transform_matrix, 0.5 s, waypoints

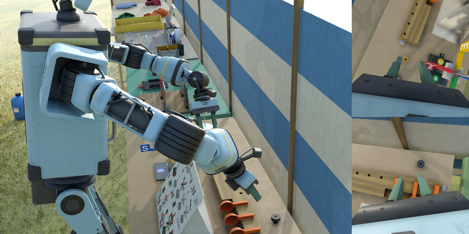R 478 -309 822, 49 9 -87, 20 -98 1, 36. L 485 106 861, -2 -51 -86, -100 2 1, 45. Base. Camera -43 -1413 1644, 23 88 -41, 96 -28 -7
right matrix: 0.848 0.196 0.492 0.478 0.176 -0.981 0.086 -0.309 0.500 0.014 -0.866 0.822; gripper: 0.036
left matrix: -0.010 -1.000 -0.023 0.485 -0.858 0.020 -0.513 0.106 0.513 0.015 -0.858 0.861; gripper: 0.045
base: 0.000 0.000 0.000

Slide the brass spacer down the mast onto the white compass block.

right matrix: 0.848 0.196 0.493 0.478 0.176 -0.980 0.087 -0.309 0.500 0.013 -0.866 0.822
left matrix: 0.034 -0.999 0.006 0.497 -0.846 -0.032 -0.532 0.089 0.532 0.013 -0.847 0.799
